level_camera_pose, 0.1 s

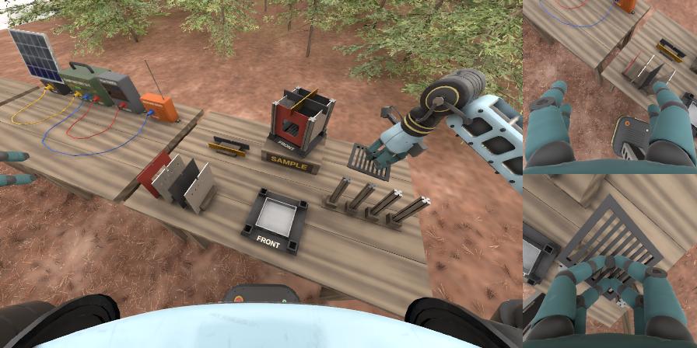R 339 385 336, -3 99 12, 96 -1 29, 8, tips 19 -12 131, 19 13 131, -19 5 130, -19 -6 130. L -439 214 149, -14 80 58, 95 -5 31, 112, tips 19 66 131, 19 -66 131, -19 -66 131, -19 66 131. Base. Camera 595, 0 80 60, 100 0 0
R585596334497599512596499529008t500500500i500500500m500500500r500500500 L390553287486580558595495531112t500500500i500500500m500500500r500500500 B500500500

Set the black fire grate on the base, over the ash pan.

R568594327496599512595500532000t500510496i500484493m500486492r500514492
